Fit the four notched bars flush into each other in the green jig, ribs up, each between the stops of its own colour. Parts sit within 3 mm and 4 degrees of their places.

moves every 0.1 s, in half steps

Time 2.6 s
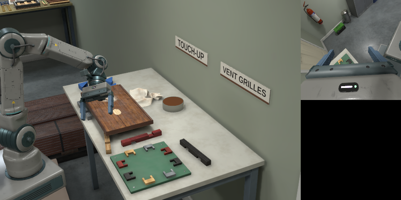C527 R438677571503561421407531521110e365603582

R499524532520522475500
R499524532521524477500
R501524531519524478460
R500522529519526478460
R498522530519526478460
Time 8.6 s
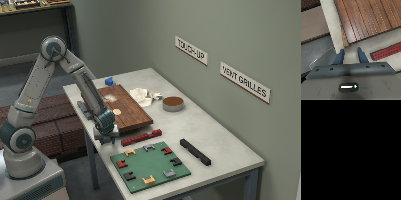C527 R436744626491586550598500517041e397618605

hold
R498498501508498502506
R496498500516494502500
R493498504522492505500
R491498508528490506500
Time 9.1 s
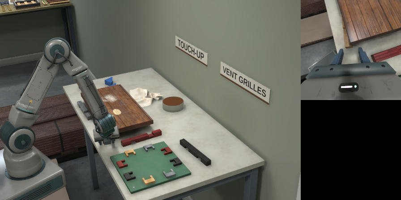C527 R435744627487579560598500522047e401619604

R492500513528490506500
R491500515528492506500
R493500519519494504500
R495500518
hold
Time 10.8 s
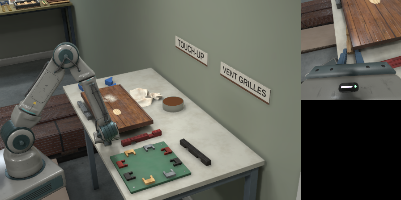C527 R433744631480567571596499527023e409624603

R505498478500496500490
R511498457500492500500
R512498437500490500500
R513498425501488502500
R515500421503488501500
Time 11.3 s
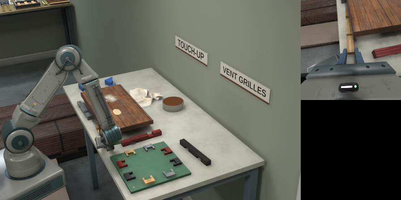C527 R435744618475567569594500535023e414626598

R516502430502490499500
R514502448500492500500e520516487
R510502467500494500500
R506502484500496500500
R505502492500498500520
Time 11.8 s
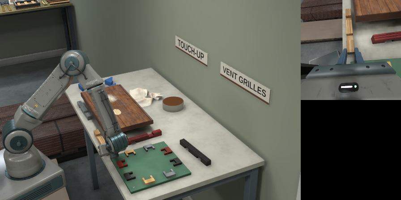C527 R439744606470567568591499541023e419630594

hold
hold
hold
hold
hold
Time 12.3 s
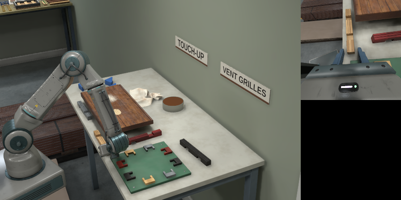C527 R439744605469567568591500541043e419630594

hold
hold
R495498510496500498500
R485498529490500495500
R477498549481500493500
R470500565475500490500
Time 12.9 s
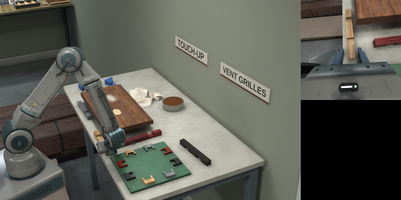C527 R436744611472573562591500541043e413626598

R472500563475500487500
R476502551480500491500
R486502533487500494500
R491502520493500497500
R495500508496500498500
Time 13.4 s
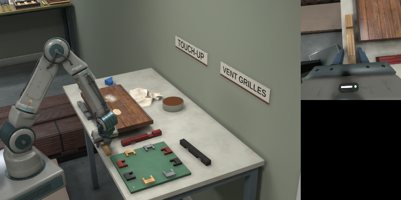C527 R431744623478584550591499542043e400619605

R499500503
hold
R500500500
hold
hold
R500500500500500500469
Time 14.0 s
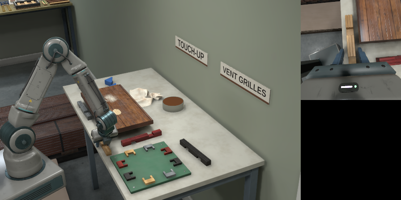C527 R431744623478584549591499542041e399619605

hold
hold
hold
R500488500500500500490
R500466500500500500490
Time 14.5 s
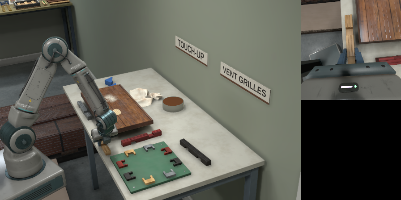C527 R431743623478584549591499542024e399618605

R504442495
R512424485
R529424467
R549436447498500501500
R562456431497500499500e515504490
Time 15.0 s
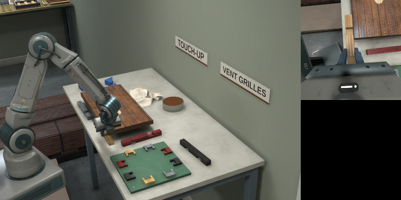C527 R439725615478585548591500541024e390612596

R570474424496500498500e534514497
R571486423
R574494419497500499500
R574500419496500498500
R572504420
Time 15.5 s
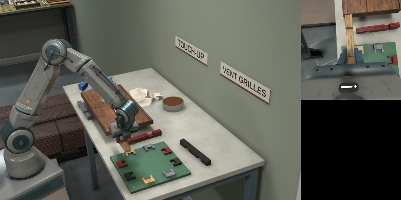C527 R458722593479587546591500542024e403618595

R570508421496502498500
R572516420496500498500
R566526429496500498500
R553538442
R536542460
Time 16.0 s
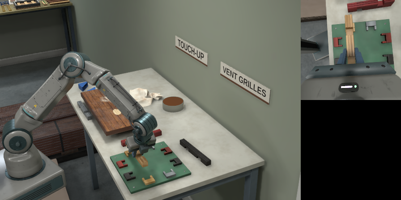C527 R475729575480588543591500542024e421630589

R521538477498500497500
R509526492
R502514499
hold
hold
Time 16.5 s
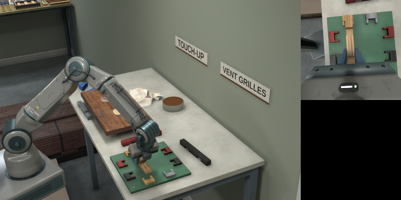C527 R477734573481589543591499542024e425634588

hold
hold
R497504495
R496510493498500501500
R497514495
R497514499
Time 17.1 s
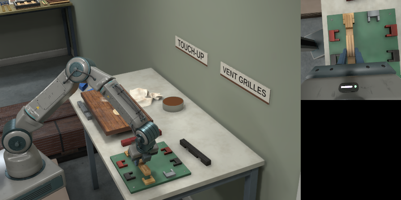C527 R476737572481589542591500542024e426635587

R497512502e507508507
R498510504
R499508506503500501500
R498508504504500502500
R499510503507500503500
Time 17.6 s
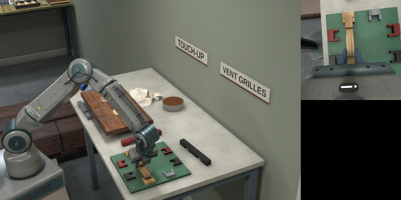C527 R476739573480588544591500541024e427636588

R499512503509500503500
R500512500509500503500
R502512499507500503500
R502508499504500502500
hold
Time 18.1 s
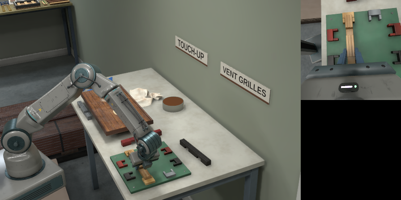C527 R476741572478584549591500542024e430640585

hold
R500500500500500500500
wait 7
R500500500500500500518
hold
hold
hold
hold
hold
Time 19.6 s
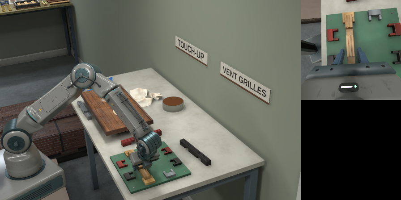C527 R476742572478584549591500542042e430640585

R500478500
R499458503500502500500
R501446509497512499500
R502444518497524499500
R502448529497532499500
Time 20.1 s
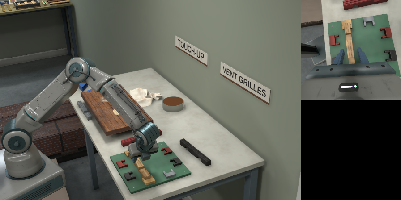C527 R476731574483585550594500533042e424633586

R502456537497536499500
R503466546496536500500
R504472550496538500506
R504478554496538500500
R503482556496538500500
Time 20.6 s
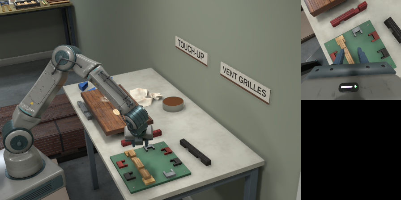C527 R477722587500587550600500499042e411623593

R503486556497538502500
R501488557497538502500e456480535
R503492556496536500500
R502496558496536500500
R503496556497538502500
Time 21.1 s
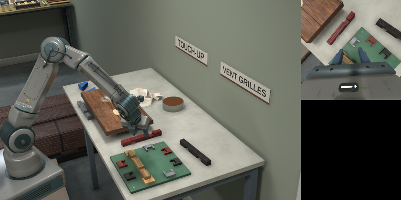C527 R478719602516589543594500465048e399617601

R503498556497538502500
R501498557497538502500
R501500557497538502500
R500500555495538503500
R500502555496538505500
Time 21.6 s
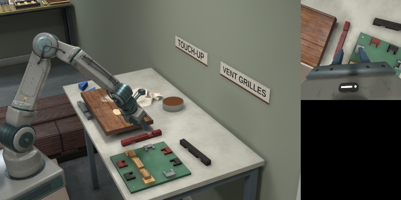C527 R478719617528590532575500434048e389615610

R501502557498538504500
R501502554498536504500e470518557
R501500549498534504500
R499500543498530501500
R499500532498522501500
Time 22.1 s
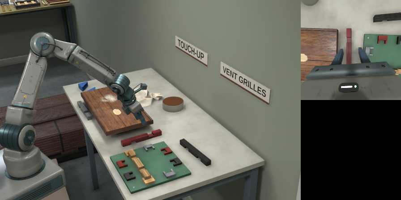C527 R478719631534592520551500414048e382620623

R500500522498516501500
hold
R500502504501502502500
hold
R500500500500500500500
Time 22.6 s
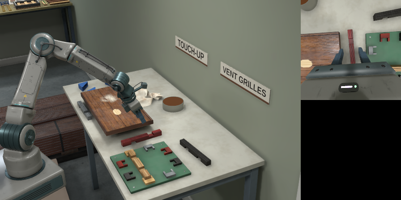C527 R478719634535592518544500410048e380622627

hold
hold
hold
hold
R493516497
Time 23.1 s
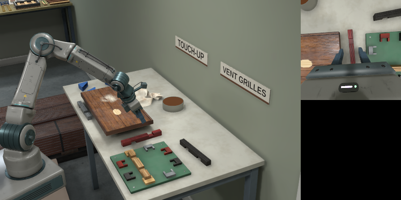C527 R478719634535592517544500410048e380622627

R486536493499500498500
R483552492497498499500
R483562492497498499500
R490568495
R495568496
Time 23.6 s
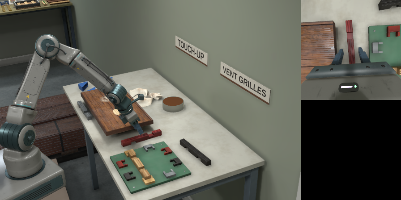C527 R474735633536592516545499411048e384624628

R498558497
R499544498500500500494
R500528500
R498518501
R500508500
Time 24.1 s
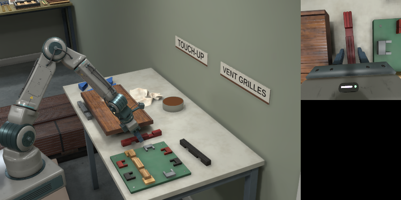C527 R474744632535592516545499411042e390628629

R500502500
hold
hold
R500500500
hold
hold
R500500500500500500471
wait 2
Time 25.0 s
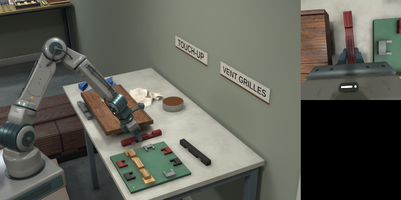C527 R474744632535592516545499411024e391628629

hold
R500488500500500500490
R500468500
R501442497
R501422490e457474489
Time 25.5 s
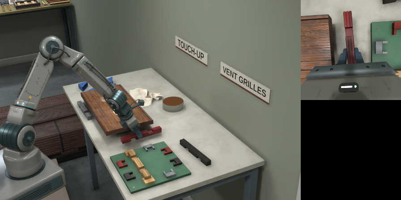C527 R474738632535592516545498411023e387625628

R502418470
R506434439
R510456412500502500500
R511478400500504500500
R509494396500504500500
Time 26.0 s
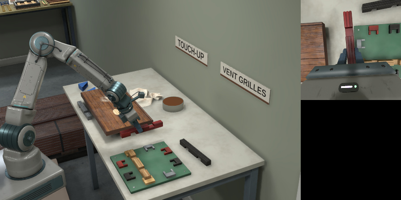C527 R476723615536592516544498410023e384618618

R509506396
R509518404500502500500
R508532421500504500500
R506538446
R502536470
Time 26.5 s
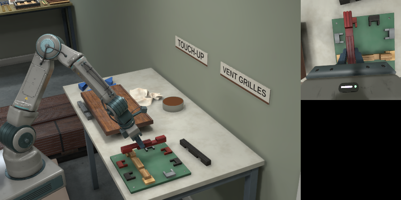C527 R478729592536592515542499409023e395618609

R500526488
R500514496
hold
R500500500
hold
hold
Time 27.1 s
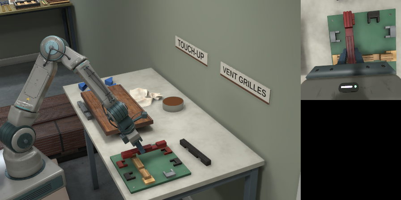C527 R478733590536592515542499409023e398619608

R500500500
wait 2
R500502500
R499506498
R499510498
R499510498
R500510500
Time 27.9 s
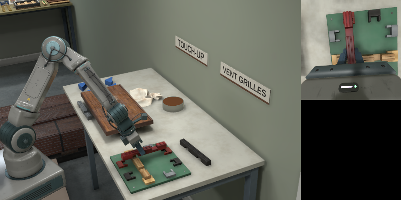C527 R478735590536592515542499409023e399620608

R500510500
R500512500
R500512500
R500510500
R500510500
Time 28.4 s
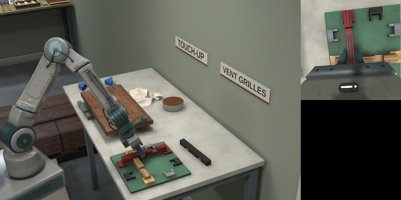C527 R478738590536592515542499409023e401621609

R500510500
R500512500
R500514500
R500514500
R500514500
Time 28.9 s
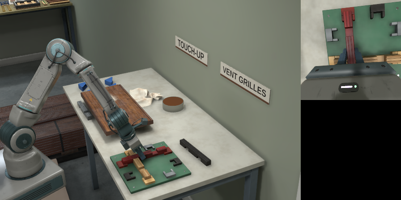C527 R478741590536592515541499409023e403623609

R500512500
R500514500
R500518500
R500522500500500500500
R500524500
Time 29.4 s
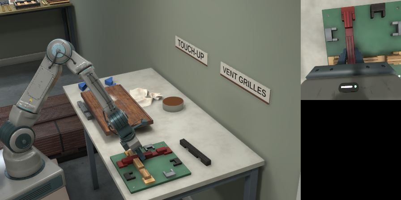C527 R478741590537592515542499409023e404623609

Re512514511
hold
hold
R500512500
R500504500499500503528
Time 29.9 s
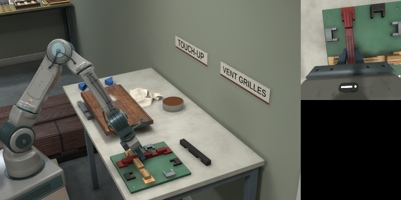C527 R478741590537592516542499409023e403623609

R500502500
hold
hold
hold
hold
